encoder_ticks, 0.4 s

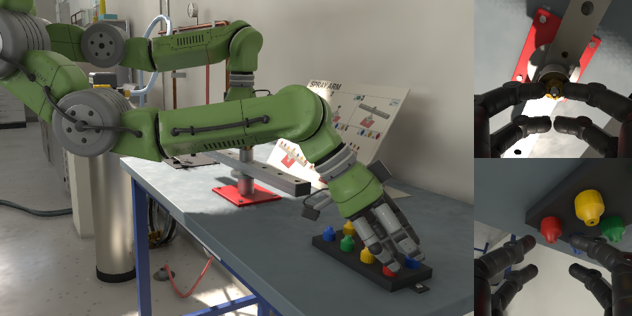R joints 32 3 33 62 151 71 86, 577 -547 54, 45 -45 -77, 71 71 0, 35, tips 18 -25 146, 18 25 146, -18 26 147, -18 -26 147. L joints -28 27 46 26 137 123 -171, 574 -62 115, 0 0 -100, -92 -40 0, 13, tips 19 15 131, 18 -14 131, -18 -9 128, -18 9 128. Torso joints 751. Base. Camera 86 -923 328, 47 85 -23, 88 -48 1
2408,2087,2429,2756,3762,2854,3021,35,18,-25,146,18,25,146,-18,26,147,-18,-26,147,1732,2360,2570,2345,3607,3452,98,13,19,15,131,18,-14,131,-18,-9,128,-18,9,128,751,0,0,2048

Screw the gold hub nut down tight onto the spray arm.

2408,2087,2428,2755,3762,2853,3021,35,18,-25,146,18,25,147,-18,26,147,-18,-26,147,1722,2356,2537,2403,3585,3488,421,19,19,18,131,18,-17,131,-18,-13,129,-18,14,129,751,0,0,2048
